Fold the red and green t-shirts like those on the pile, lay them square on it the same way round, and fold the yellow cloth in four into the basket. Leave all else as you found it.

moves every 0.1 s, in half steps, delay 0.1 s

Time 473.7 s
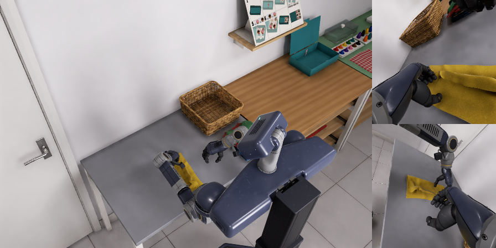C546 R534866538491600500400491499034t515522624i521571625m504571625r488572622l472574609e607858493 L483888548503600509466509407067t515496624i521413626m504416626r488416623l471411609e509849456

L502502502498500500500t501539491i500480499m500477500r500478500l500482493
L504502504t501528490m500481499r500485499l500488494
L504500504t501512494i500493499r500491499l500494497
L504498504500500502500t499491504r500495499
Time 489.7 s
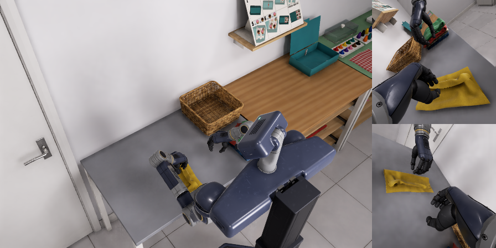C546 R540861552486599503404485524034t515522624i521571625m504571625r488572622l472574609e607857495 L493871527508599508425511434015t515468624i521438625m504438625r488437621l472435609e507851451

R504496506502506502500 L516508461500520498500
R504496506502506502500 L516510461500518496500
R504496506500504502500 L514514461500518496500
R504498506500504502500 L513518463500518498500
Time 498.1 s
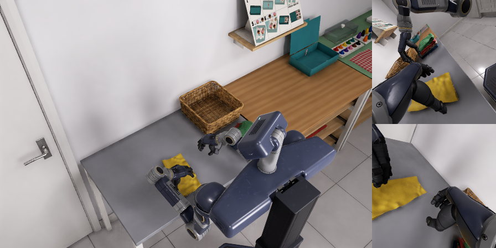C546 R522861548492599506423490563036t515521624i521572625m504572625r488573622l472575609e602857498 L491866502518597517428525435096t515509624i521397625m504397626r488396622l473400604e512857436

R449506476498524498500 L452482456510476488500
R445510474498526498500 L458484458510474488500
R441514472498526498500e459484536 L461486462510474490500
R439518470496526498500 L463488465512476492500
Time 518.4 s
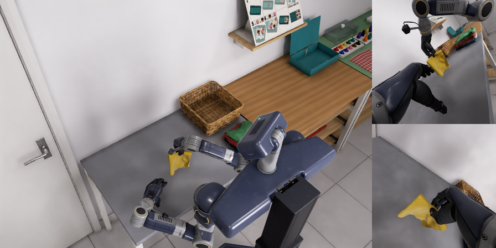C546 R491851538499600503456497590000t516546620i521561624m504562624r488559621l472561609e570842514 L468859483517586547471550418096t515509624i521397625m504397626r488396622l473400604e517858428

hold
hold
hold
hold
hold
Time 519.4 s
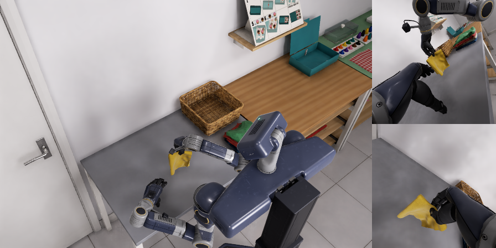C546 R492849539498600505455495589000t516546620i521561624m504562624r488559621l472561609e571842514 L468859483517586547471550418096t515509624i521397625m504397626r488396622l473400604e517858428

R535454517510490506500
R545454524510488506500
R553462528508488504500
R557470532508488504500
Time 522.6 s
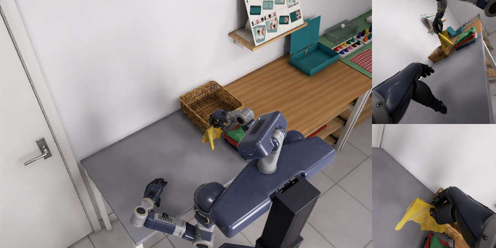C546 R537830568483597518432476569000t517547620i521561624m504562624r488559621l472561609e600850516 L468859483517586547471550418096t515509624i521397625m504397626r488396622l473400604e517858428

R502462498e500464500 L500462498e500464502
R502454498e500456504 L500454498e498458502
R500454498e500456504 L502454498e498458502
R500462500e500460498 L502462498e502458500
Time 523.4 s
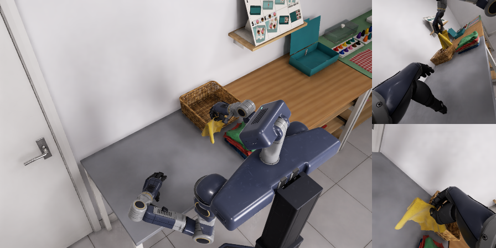C546 R537818568483597518432476569000t517547620i521561624m504562624r488559621l472561609e600838516 L468847483517586547471550418096t515509624i521397625m504397626r488396622l473400604e517846428

hold
hold
hold
hold
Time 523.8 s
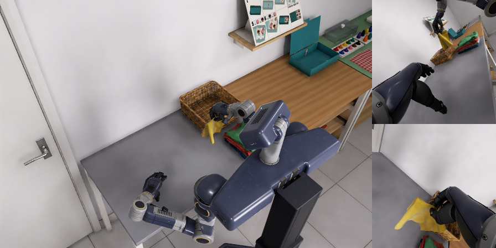C546 R537818568483597518432476569000t517547620i521561624m504562624r488559621l472561609e600838516 L468847483517586547471550418096t515509624i521397625m504397626r488396622l473400604e517846428

hold
hold
B504496500
B512488500
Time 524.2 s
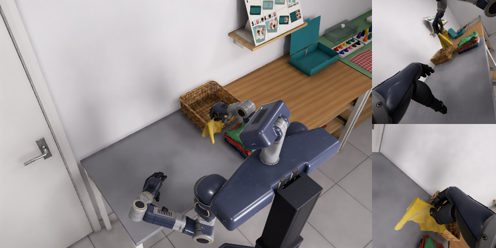C546 R537818568483597518432476569000t517547620i521561624m504562624r488559621l472561609e600838517 L468847483517586547471550418096t515509624i521397625m504397626r488396622l473400604e517846429

B520478500
B528469499
B535463499
B540458499
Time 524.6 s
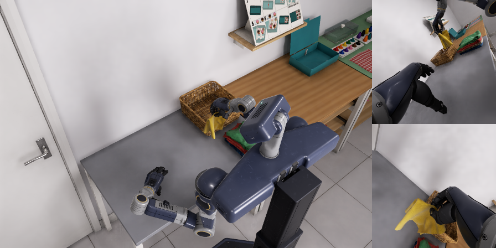C546 R540818581483597518432475569000t517547620i521561624m504562624r488559621l472561609e604838533 L471846497517586548471551419096t515509624i521397625m504397626r488396622l473400604e520846445

L500500500 B542455499
B543454499
B542455499
B539458499
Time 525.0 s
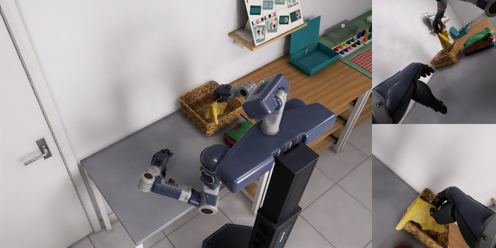C546 R546818609483597518432476569000t517547620i521561624m504562624r488559621l472561609e609838560 L476847525517586547471550419096t515509624i521397625m504397626r488396622l473400604e525846472

B534464499
B527471499
B520478500
B512487500
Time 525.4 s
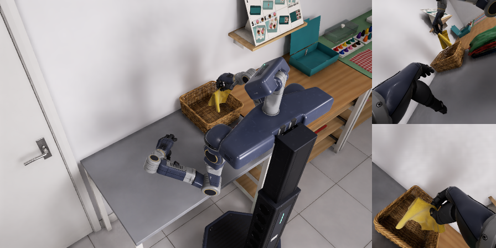C546 R551818631483597517432476570000t517547620i521561624m504562624r488559621l472561609e613838578 L481847547517587547471550418096t515509624i521397625m504397626r488396622l473400604e529846490

hold
hold
hold
hold
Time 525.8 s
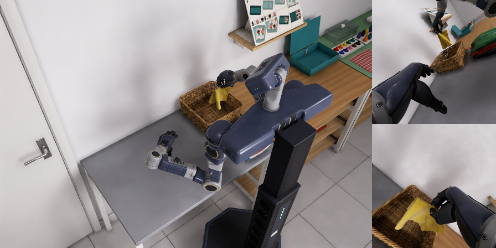C546 R551818631483597518432475569000t517547620i521561624m504562624r488559621l472561609e614838579 L481846547517586547471550419096t515509624i521397625m504397626r488396622l473400604e530846492

hold
hold
hold
hold
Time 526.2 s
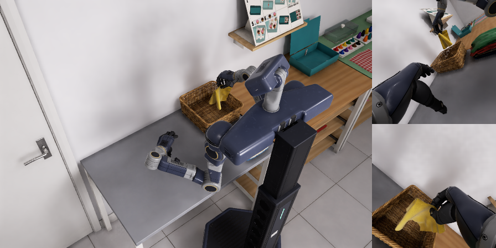C546 R551818632483597518432476570000t517547620i521561624m504562624r488559621l472561609e614838579 L481847548518586547471550419096t515509624i521397625m504397626r488396622l473400604e529846492

hold
hold
hold
hold
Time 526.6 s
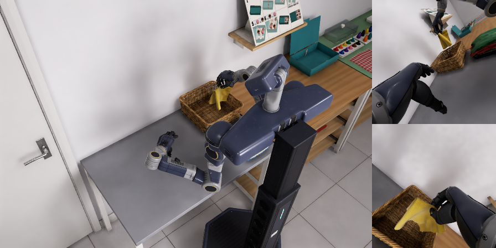C546 R551818631483597518432476570000t517547620i521561624m504562624r488559621l472561609e614838579 L481847547517586547471550419096t515509624i521397625m504397626r488396622l473400604e529846492

hold
hold
hold
hold
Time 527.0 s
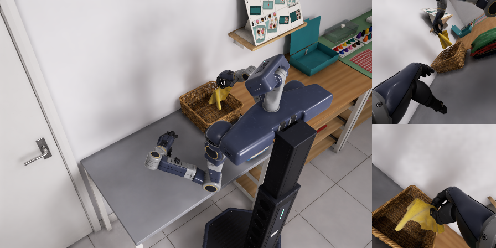C546 R551818631483597518432476570000t517547620i521561624m504562624r488559621l472561609e614838579 L481847548517586547471550419096t515509624i521397625m504397626r488396622l473400604e529846492

hold
hold
hold
hold
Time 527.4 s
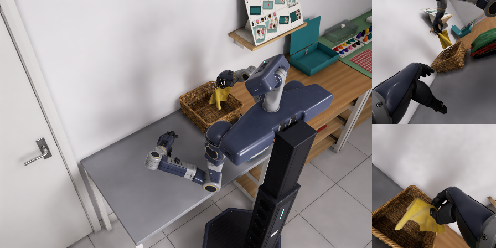C546 R551818631483597518432476570000t517547620i521561624m504562624r488559621l472561609e614838579 L481847548517586547471550419096t515509624i521397625m504397626r488396622l473400604e529846492

hold
hold
hold
hold
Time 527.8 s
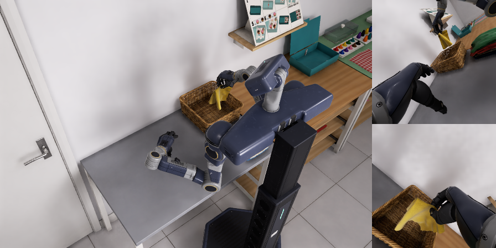C546 R551818631483597518432476570000t517547620i521561624m504562624r488559621l472561609e614838579 L481847548517586547471550419096t515509624i521397625m504397626r488396622l473400604e529846492

hold
R500502500
R500508500500502500500
R498518500
R498528502500504500500
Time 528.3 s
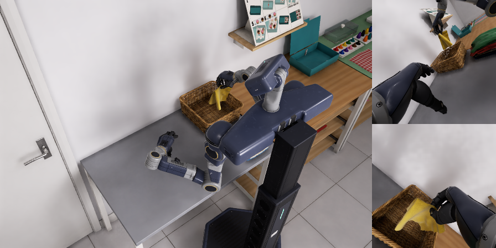C546 R550820632483597518433476570000t517547620i521561624m504562624r488559621l472561609e614838578 L481847548517586547471550419096t515509624i521397625m504397626r488396622l473400604e529846492

R498534504
R496538502498504500500
R498540502498504498500
R498542500498502498500
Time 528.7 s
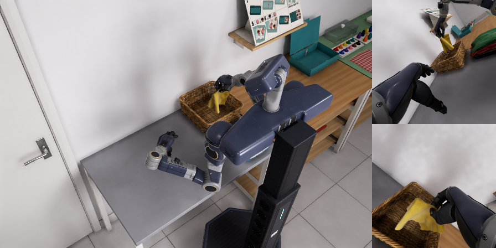C546 R549828633485597517435477572000t516546620i521561624m504562624r488559621l472561609e615841572 L481847548517586547471550419096t515509624i521397625m504397626r488396622l473400604e529846492

R500540500498502498500
R502540500496500498500
R502540500496500496500
R502542500496500496500
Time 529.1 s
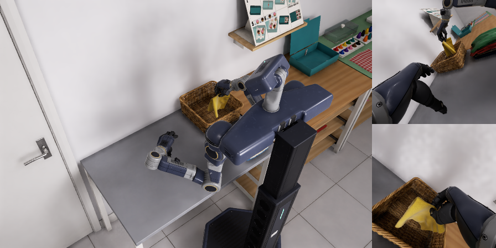C546 R549839633488598514435481573000t516546620i521561624m504562624r488559621l472561609e616843567 L481847548517586547471550419096t515509624i521397625m504397626r488396622l473400604e529846492

R500542498494500494500
R500540498492500494500
R500540500492500494500
R500540500492500494500
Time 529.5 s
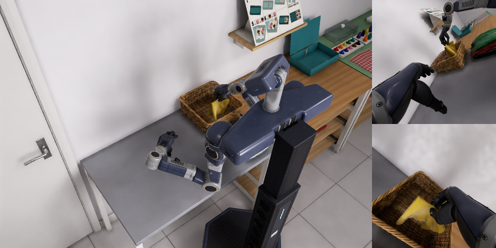C546 R549847633492599509434488574000t516546620i521561624m504562624r488559621l472561609e617843565 L481847548517586547471550419096t515509624i521397625m504397626r488396622l473400604e529846492

R500540500490500492500
R498538504488500490500
R494536510488500488500
R487534516486500487500
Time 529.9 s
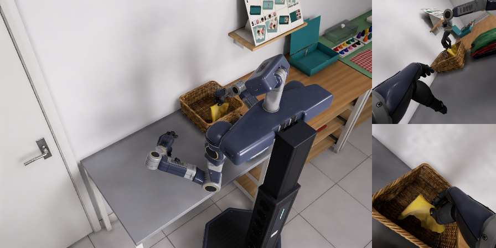C546 R549856634500600501434499575000t516546620i521561624m504562624r488559621l472561609e616843567 L481846548517586547471550419096t515509624i521397625m504397626r488396622l473400604e529846492

R483526523486500489500
R479516529488500490500
R477514531490500492500
R479516531492500494500
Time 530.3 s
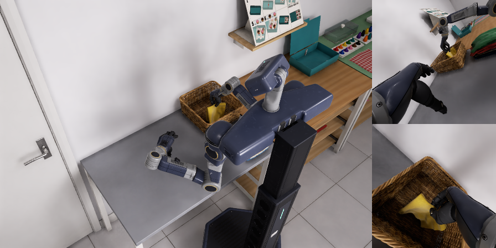C546 R544861640508599491434512574000t516546620i521561624m504562624r488559621l472561609e611838578 L481847548517586547471550419096t515509624i521397625m504397626r488396622l473400604e529846492

R481514527494500494500
R485512521496500496500
R489508516498500498500
R496504510
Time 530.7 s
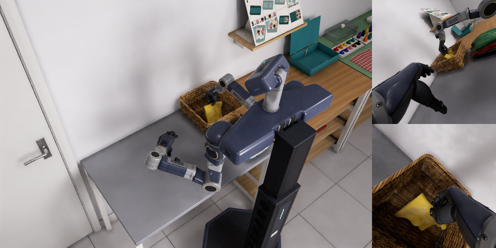C546 R541864645512599487434517573000t516546620i521561624m504562624r488559621l472561609e607834584 L481847548517586547471550419096t515509624i521397625m504397626r488396622l473400604e529846492

R498500504500500500500
hold
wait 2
R502500498
hold
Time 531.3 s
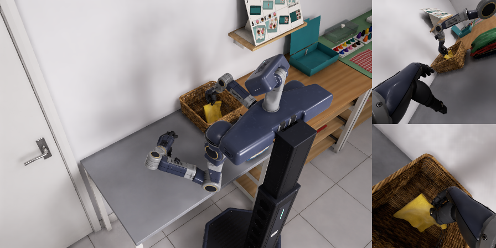C546 R540864645512598487434517573000t516546620i521561624m504562624r488559621l472561609e607834584 L481847548517586547471550419096t515509624i521397625m504397626r488396622l473400604e529846492

R500500500
R498502504
R494504510498500500500
R491506514498500498500
R487510518498498498500
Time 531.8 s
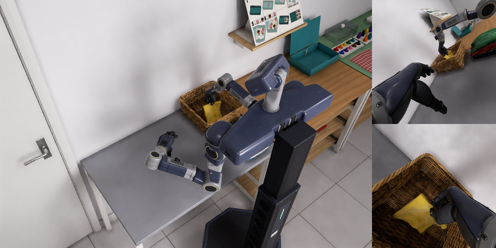C546 R539865647512598486434518573000t516546620i521561624m504562624r488559621l472561609e605832586 L481847547517586547471550419096t515509624i521397625m504397626r488396622l473400604e529846492

R487514520
R487514520498500498500
R487516518
R487518518500498500500
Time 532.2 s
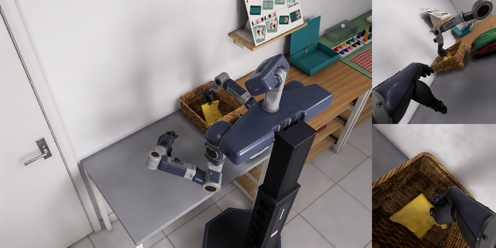C546 R536869652514598485434521572000t516546620i521561624m504562624r488559621l472561609e602829590 L481847548517586547471550419096t515509624i521397625m504397626r488396622l473400604e529846492

R489518518500496500500
R489518516
R489520516498498500500
R489522514
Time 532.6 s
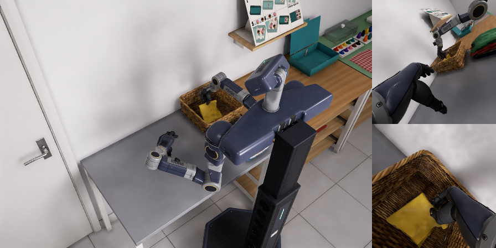C546 R533873655515598484433522571000t516546620i521561624m504562624r488559621l472561609e599826592 L481847548517586547471550419096t515509624i521397625m504397626r488396622l473400604e529846492

R491522514
R492522512502500500500
R492522510
R494522508
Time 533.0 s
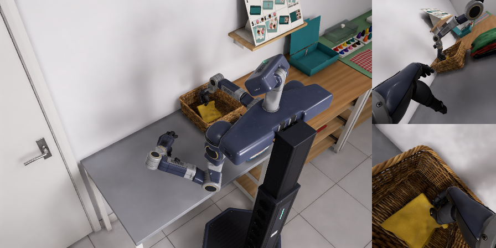C546 R531878659515597484433522570000t516546620i521561624m504562624r488559621l472561609e596823594 L481847548517586547471550419096t515509624i521397625m504397626r488396622l473400604e529846492

R496518508
R498512504
R500508500500500500500
hold
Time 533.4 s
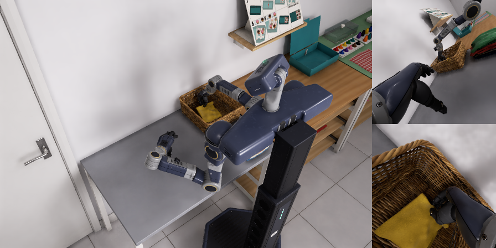C546 R530883660515597484433522571000t516546620i521561624m504562624r488559621l472561609e594822595 L481847548517586547471550419096t515509624i521397625m504397626r488396622l473400604e529846492

hold
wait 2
R502500500
hold
R500500500
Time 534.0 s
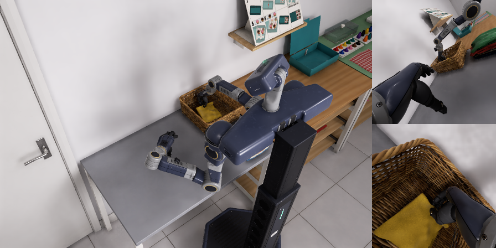C546 R530883660515597484433522571000t516546620i521561624m504562624r488559621l472561609e594821595 L481847548517586547471550419096t515509624i521397625m504397626r488396622l473400604e529846492

R500502502502500500500
R498504502
R498504502502500502500
hold
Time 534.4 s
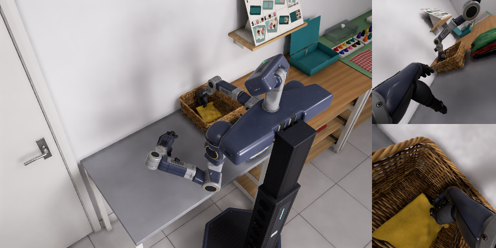C546 R529884661515598485433521571000t516546620i521561624m504562624r488559621l472561609e593821595 L481847548517586547471550419096t515509624i521397625m504397626r488396622l473400604e529846492

R502502500
hold
R502498498
hold
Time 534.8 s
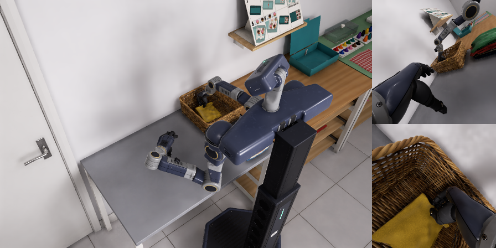C546 R529884661514598485433521571000t516546620i521561624m504562624r488559621l472561609e593821595 L481847548517586547471550419096t515509624i521397625m504397626r488396622l473400604e529846492

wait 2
Rt500498501i500499500m500502500r500504501l500504500
Rt499484503i500507501m500508501r500510501l500509500
Rt499474504i500513501m500512501r500509500l500513500
Rt499477503r500509499l501510500
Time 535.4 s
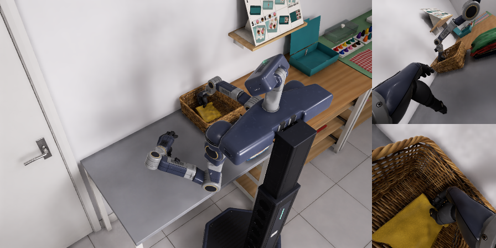C546 R529884661514598485433521571014t516537623i521565625m504567625r488566622l472568610e594821595 L481847548517586547471550419096t515509624i521397625m504397626r488396622l473400604e529846492

Rr500508500l500507500
hold
hold
hold
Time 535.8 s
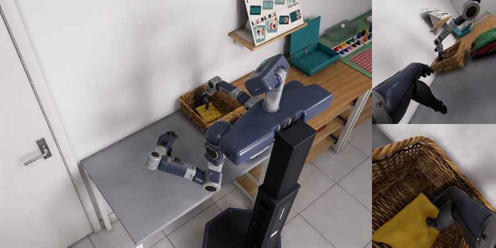C546 R529884661514598485433521571040t515519625i521574625m504574625r488575622l472577610e594821595 L481847548517586547471550419096t515509624i521397625m504397626r488396622l473400604e529846492

hold
hold
hold
R502496498
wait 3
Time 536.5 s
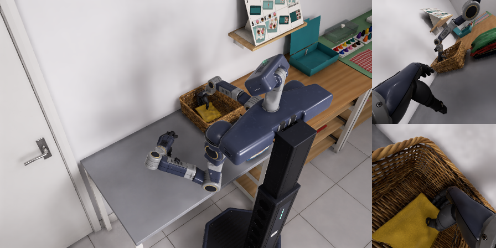C546 R529884661514598485433521571040t515519625i521574625m504574625r488575622l472577610e594821595 L481847548517586547471550419096t515509624i521397625m504397626r488396622l473400604e529846492

R502498496
hold
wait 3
R502496498
hold
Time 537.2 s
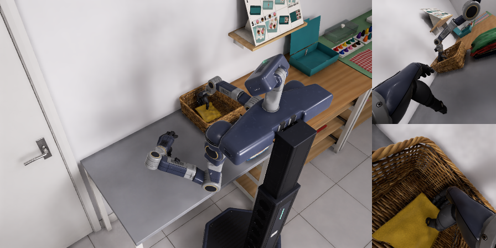C546 R529884661514598485433521571040t515519625i521574625m504574625r488575622l472577610e594821595 L481847548517586547471550419096t515509624i521397625m504397626r488396622l473400604e529846492

R504498496
hold
hold
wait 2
R500490498
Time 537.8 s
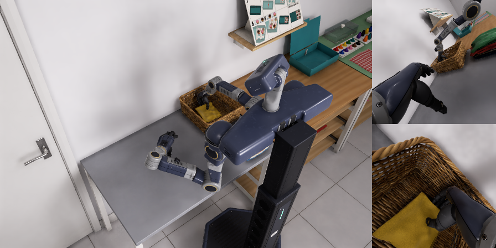C546 R529884661514598485433521571040t515519625i521574625m504574625r488575622l472577610e594822595 L481847548517586547471550419096t515509624i521397625m504397626r488396622l473400604e529846492

R500482498
R502470498502500502500
R502460498504500504500
R502450498504500504500e516502505
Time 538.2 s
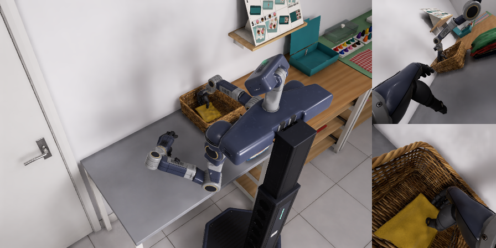C546 R529878661513598486432519571040t515519625i521574625m504574625r488575622l472577610e596823594 L481847548517586547471550419096t515509624i521397625m504397626r488396622l473400604e529846492

R502444496504500504500
R504440494506500506500
R508442490508500506500
R510442488508500508500
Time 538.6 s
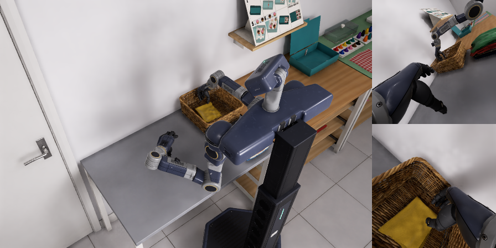C546 R530867660509599490432513572040t515519625i521574625m504574625r488575622l472577610e600825594 L481847548517586547471550419096t515509624i521397625m504397626r488396622l473400604e529846492

R511442484508500508500
R513444482510500508500
R513446480510500510500
R515448479510500510500
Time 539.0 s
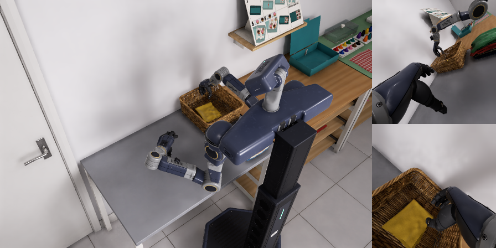C546 R532855657503600498431504572040t515519625i521574625m504574625r488575622l472577610e604829591 L481847548517586547471550419096t515509624i521397625m504397626r488396622l473400604e529846492

R515448475510500510500
R517450469510500508500
R519454465510500508500
R519456463510498510500
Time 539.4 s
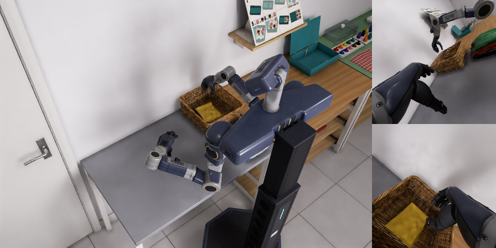C546 R535844652495600505432493573040t515519625i521574625m504574625r488575622l472577610e608833586 L481847548517586547471550419096t515509624i521397625m504397626r488396622l473400604e529846492

R518458461510498510500
R517464463510500508500
R515472467508500506500
R511480476506500504500
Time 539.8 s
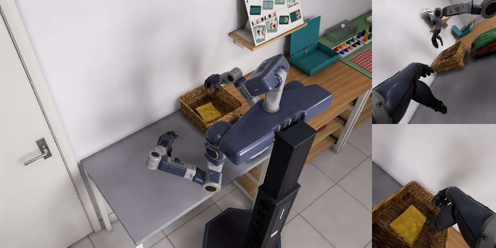C546 R538835644488598513432482571040t515519625i521574625m504574625r488575622l472577610e611837580 L481847548517586547471550419096t515509624i521397625m504397626r488396622l473400604e529846492

R509488486
R504494492500500502500
hold
hold
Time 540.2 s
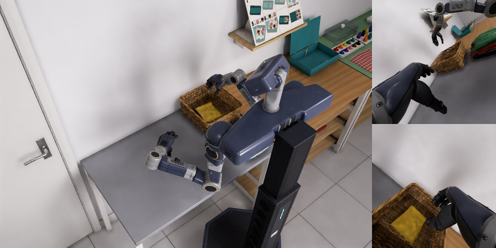C546 R539833642486598515433479571040t515519625i521574625m504574625r488575622l472577610e611838579 L481847548517586547471550419096t515509624i521397625m504397626r488396622l473400604e529846492

hold
R500498492502500500500t500493500i500508500m500508500r500507500l500507500
R499496482t500484500i500516500m500516500r500514500l500515499
R495494468502500502500t500478500i500522500m500522500r500520500l500520496
R494492454504500504500t500476498i500523499m500523500r500521499l501517494
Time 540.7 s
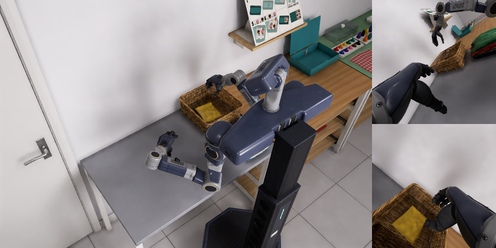C546 R539833639485598516433478571063t515508625i521586626m504586626r488586622l472589609e611839577 L481847548517586547471550419096t515509624i521397625m504397626r488396622l473400604e529846492

R490492440504498504500m500516500r500514499
R489492434506500504500r500509499l500507496
R489494432506500504500r500505500
R487498431504500504500
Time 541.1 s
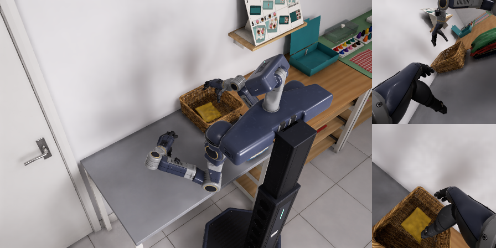C546 R536831625482596520433473570096t515488623i521604625m504606626r487606621l472604602e612842569 L481847547517586547471550419096t515509624i521397625m504397626r488396622l473400604e529846492

R487500431504500504500
R489502432504500504500
R489504432504502504500
R489506432504502502500
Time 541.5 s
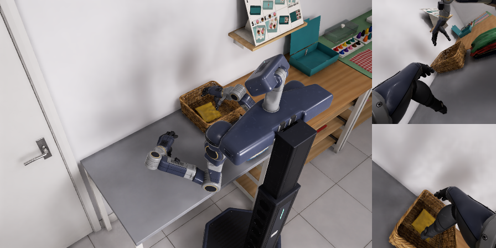C546 R533831612479595523435469569096t515488623i521604625m504606626r487607622l472604602e614844560 L481847548517586547471550419096t515509624i521397625m504397626r488396622l473400604e529846492

R489510432504502502500
R489512434504502504500
R489512434504502504500
R489514434502502502500
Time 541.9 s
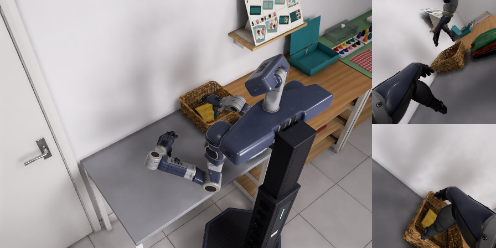C546 R530834597477594526437465569096t515488623i521604625m504606626r487607622l472604602e618846553 L481847547517586547471550419096t515509624i521397625m504397626r488396622l473400604e529846492

R490516440502504502500
R492514450502504502500
R495510466502502502500
R497506480
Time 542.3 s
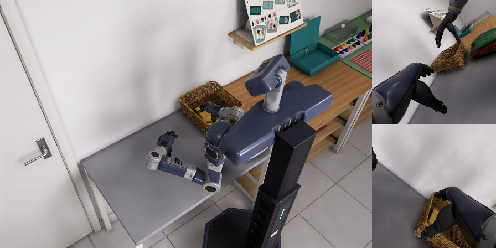C546 R528837586476593528439463570096t515488623i521604625m504606626r487607622l472604602e619846550 L481847547517586547471550419096t515509624i521397625m504397626r488396622l473400604e529846492

R498504490
hold
hold
hold
R504498498
